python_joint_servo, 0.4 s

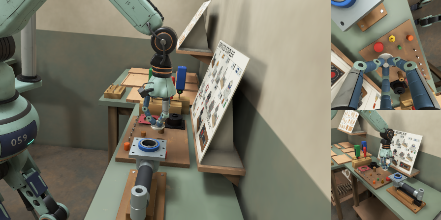R joints -13 32 93 -2 49 -121, 509 123 137, -1 0 -100, -71 70 0, 9, tips 0 -12 146, 11 6 146, -12 6 146. Torso joints 279. Base. Camera 747 -571 466, -28 89 -37, 94 33 8
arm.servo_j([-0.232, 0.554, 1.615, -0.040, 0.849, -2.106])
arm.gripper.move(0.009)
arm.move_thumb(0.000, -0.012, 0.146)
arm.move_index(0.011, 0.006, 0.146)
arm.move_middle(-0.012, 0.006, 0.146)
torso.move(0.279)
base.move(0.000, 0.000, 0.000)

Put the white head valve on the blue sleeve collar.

arm.servo_j([-0.065, 0.508, 1.564, -0.016, 0.946, -2.289])
arm.gripper.move(0.000)
arm.move_thumb(0.000, -0.004, 0.142)
arm.move_index(0.000, 0.000, 0.140)
arm.move_middle(-0.001, 0.001, 0.140)
